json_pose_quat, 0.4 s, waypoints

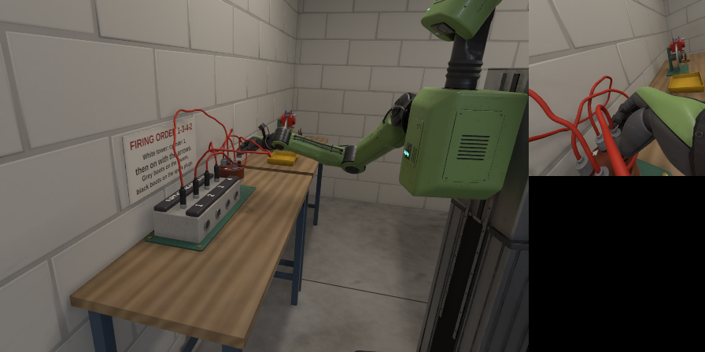R 612 -555 180, 82 -4 -57, 4 -99 13, 13, tips 15 31 124, 23 55 125, 6 62 125, -10 44 55. Base. Camera 436 761 516, 5 -95 -32, -100 -6 3
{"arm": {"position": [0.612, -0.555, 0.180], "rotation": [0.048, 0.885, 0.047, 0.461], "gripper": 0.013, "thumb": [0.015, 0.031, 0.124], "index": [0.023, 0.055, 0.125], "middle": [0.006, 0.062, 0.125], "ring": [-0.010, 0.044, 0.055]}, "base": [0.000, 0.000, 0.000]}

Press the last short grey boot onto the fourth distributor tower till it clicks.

{"arm": {"position": [0.613, -0.554, 0.176], "rotation": [0.067, 0.888, 0.096, 0.445], "gripper": 0.001, "thumb": [0.017, 0.050, 0.118], "index": [0.021, 0.047, 0.122], "middle": [0.005, 0.053, 0.121]}}
